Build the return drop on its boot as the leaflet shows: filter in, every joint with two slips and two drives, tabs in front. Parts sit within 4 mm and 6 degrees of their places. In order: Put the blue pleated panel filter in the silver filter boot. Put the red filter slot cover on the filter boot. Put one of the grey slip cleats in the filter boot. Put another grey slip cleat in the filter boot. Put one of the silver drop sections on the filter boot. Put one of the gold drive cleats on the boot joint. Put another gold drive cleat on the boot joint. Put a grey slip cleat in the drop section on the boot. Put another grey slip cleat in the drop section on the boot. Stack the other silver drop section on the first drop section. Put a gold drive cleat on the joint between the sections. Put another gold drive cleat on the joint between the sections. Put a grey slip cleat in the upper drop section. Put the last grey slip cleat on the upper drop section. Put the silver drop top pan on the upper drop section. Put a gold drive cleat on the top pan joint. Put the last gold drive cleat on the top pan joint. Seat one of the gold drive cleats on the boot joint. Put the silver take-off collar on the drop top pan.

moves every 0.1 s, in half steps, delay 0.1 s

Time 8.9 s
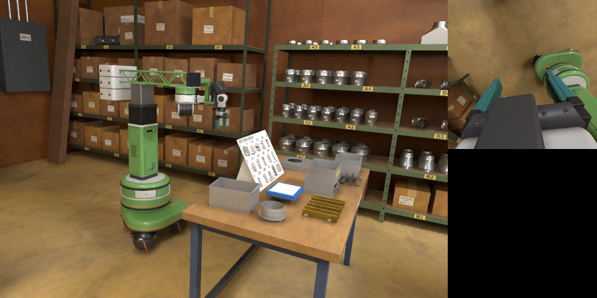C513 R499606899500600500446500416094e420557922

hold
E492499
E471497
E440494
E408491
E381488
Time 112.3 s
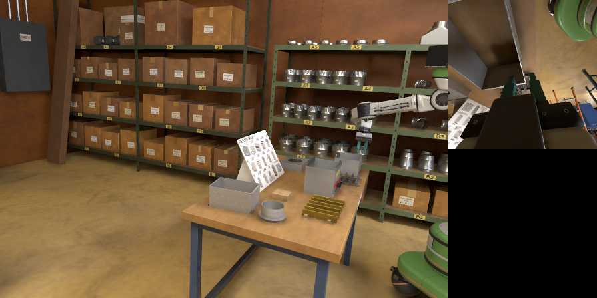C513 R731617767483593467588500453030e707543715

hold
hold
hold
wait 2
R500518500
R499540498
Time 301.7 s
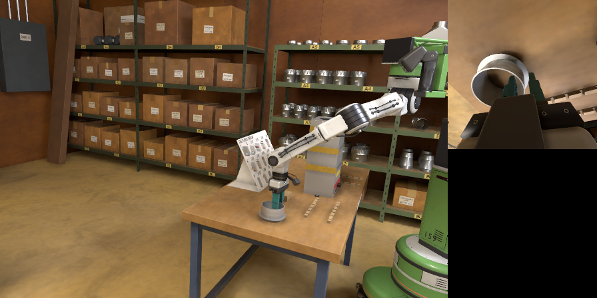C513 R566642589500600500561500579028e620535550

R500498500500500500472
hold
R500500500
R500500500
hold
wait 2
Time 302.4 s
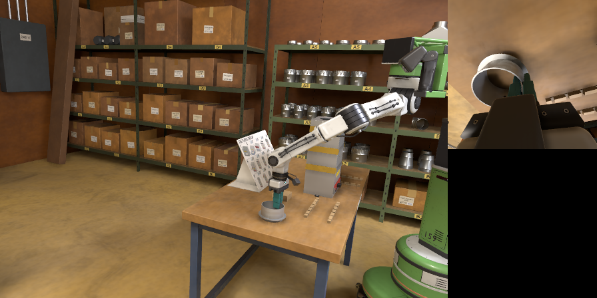C513 R566642589500600500561500579005e620535550

hold
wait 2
R501482502
R504464505
R514446516
R528438530e499444492
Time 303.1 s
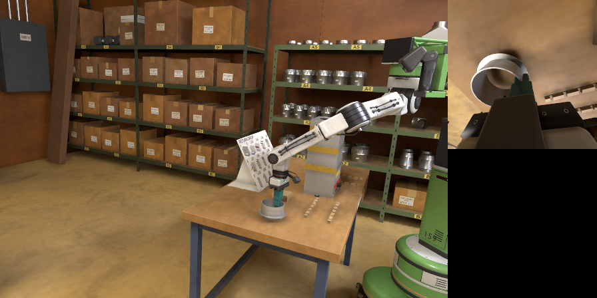C513 R567637590500600500561500579004e620530548

R537424542e498430494
R544416550
R548412555
R550410554e501428504
R547410553e500428511
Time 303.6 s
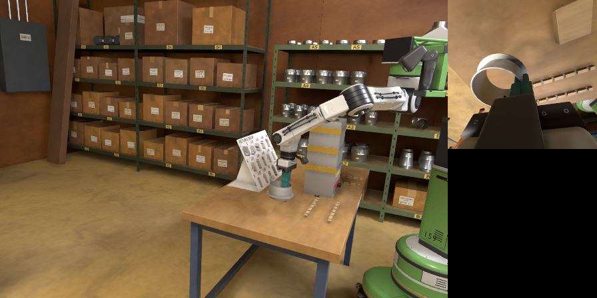C513 R577617602500600500561500579004e621512547

R548410555e502428512
R548408555e504430516
R548410555e504436518
R547410553
R547410553e507462508
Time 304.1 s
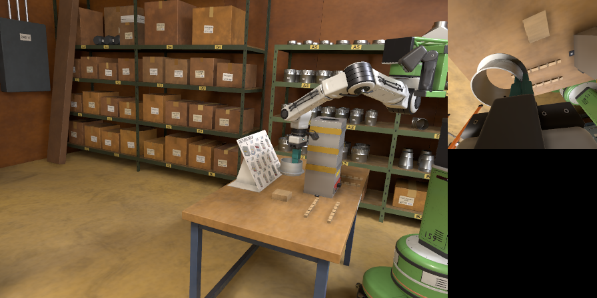C513 R589595614500600500561500579004e622497550

R547408553e505482502
R547408551e503488503
R547408551e498494507
R546408549e492500514
R544408550e488494519
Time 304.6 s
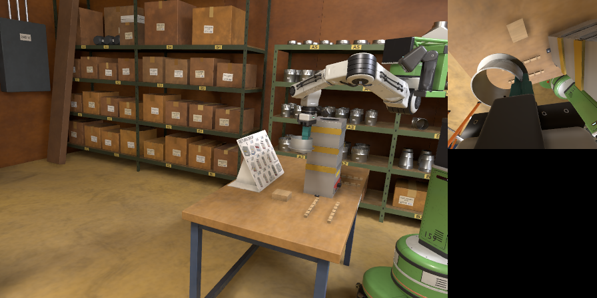C513 R602569629500600500561500579004e622491552

R544408550e484492527
R547410551e481492535
R547412553e475498541
R551418558e475484554
R556428565e478470566
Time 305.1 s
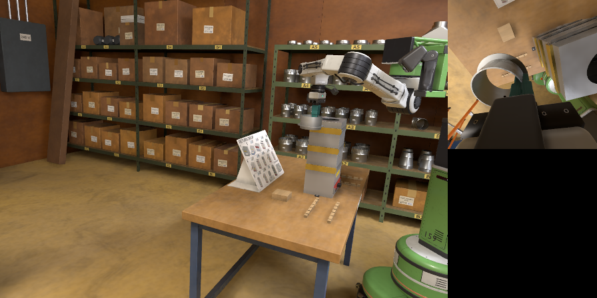C513 R613547641500600500561500579004e619489559

R562446575e469482582
R567464582e467488595
R569482588e465500607
R571494589e468506614
R571504589
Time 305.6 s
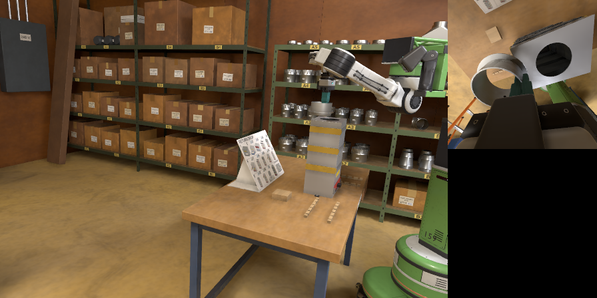C513 R632535663500600500561500579004e609485587

R570510585
R559514574e491514603
R548514561e492526588
R532512541e497518561
R520510527
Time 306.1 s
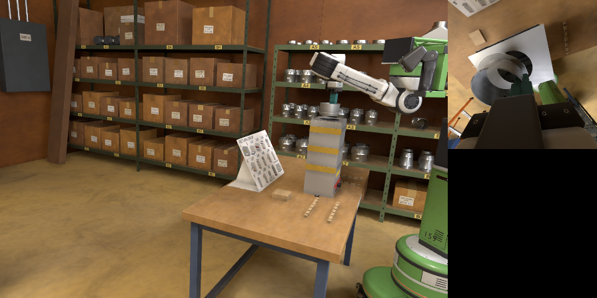C513 R647538683500600500561500579004e607488612

R509508514
R504504505
hold
hold
hold
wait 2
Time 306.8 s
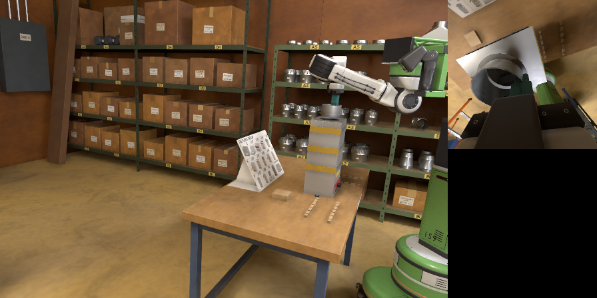C513 R649539685500600500561500579004e607488614

hold
R498516501
R496532501
R498538501
R500530500
R502516499
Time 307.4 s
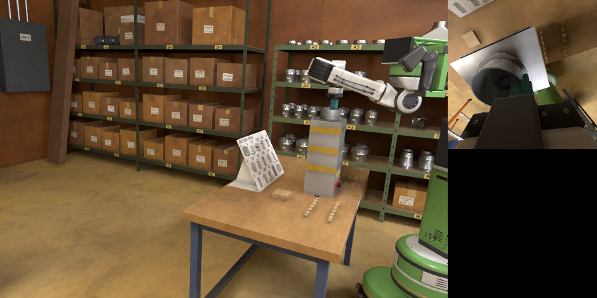C513 R649546685500600500561500579004e606492614

hold
R500500500
hold
hold
R500500500500500500518
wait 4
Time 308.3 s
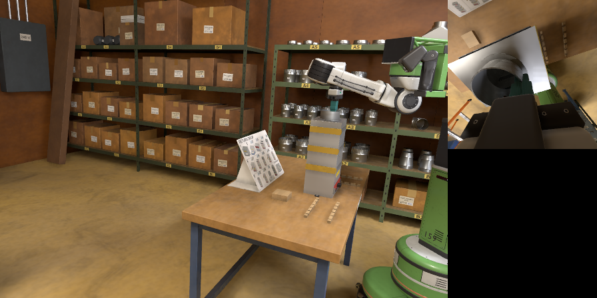C513 R649547685500600500561500579009e606492615

hold
hold
hold
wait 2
R502478499
R506456498500500500540
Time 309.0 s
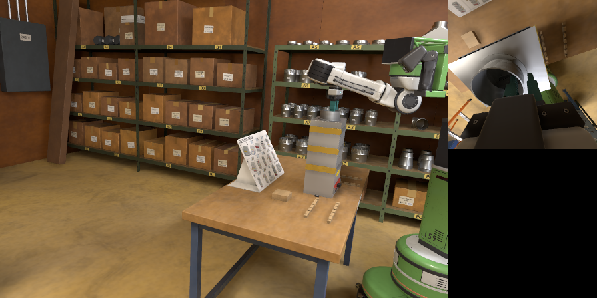C513 R649546685500600500561500579022e606492615

R522444490500500500540e511464496
R538446482500500500540e514460497
R549452476500500500540e515462499
R550460473500500500540
R541468478500500500540
